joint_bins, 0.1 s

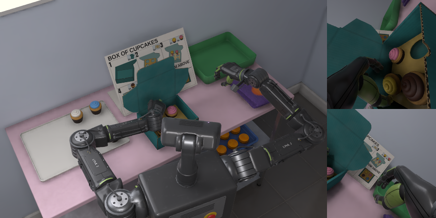R joints 30 85 -11 110 86 -48 6, 503 -386 207, 40 13 -91, 87 27 42, 22, tips 15 28 125, 24 65 125, 6 65 126, -10 40 66, -21 39 59. L joints 87 13 -94 102 29 -70 51, 533 -80 75, 49 14 -86, -67 69 -27, 73, tips 15 -3 124, 24 -91 125, 6 -90 125, -10 -41 66, -21 -39 60. Torso joints 363. Base. Camera -599 313 1422, 63 -24 -74, -37 -93 -1

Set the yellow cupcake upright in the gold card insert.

128 128 128 128 128 128 128 59 128 128 128 128 128 128 128 128 128 128 128 128 128 128 128 125 128 126 128 124 129 130 198 128 128 128 128 128 128 128 128 128 128 128 128 128 128 128 128 128 128 128
